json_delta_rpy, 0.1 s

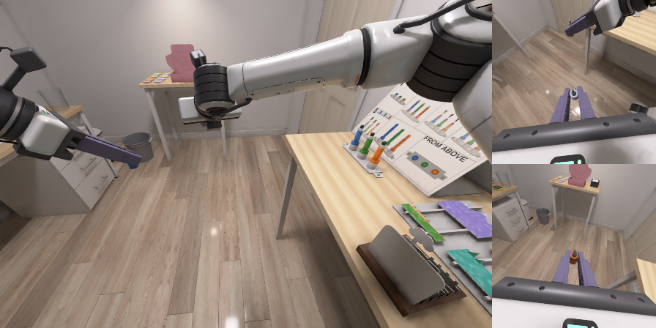R 670 -13 1038, 82 7 -57, 8 -100 0, 18. L 531 169 1031, 43 -48 -77, -75 -66 -1, 19. Base. Head -12 38. Camera 154 -18 1270, 77 -16 -62, -21 -98 0

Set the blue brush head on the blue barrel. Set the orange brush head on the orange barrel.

{"right": {"grip": 0.10}, "left": {"grip": 0.10}, "base": {"forward": 31.6, "left": -0.3, "turn_left": -0.4}}
